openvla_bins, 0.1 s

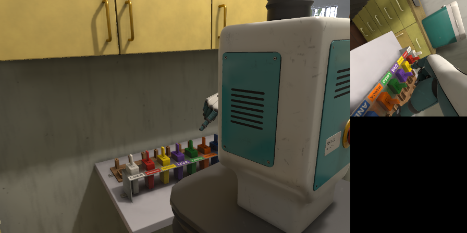R 139 34 947, -26 84 47, -75 13 -65, 72, tips 15 -12 123, 15 106 124, 6 43 74, -10 41 66, -21 39 59. Base. Camera 517, -3 -96 -28

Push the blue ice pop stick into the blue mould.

126 127 123 128 124 127 189 128 128 128 128 128 128 128 128 128 128 128 128 128 128 128 128 128 128
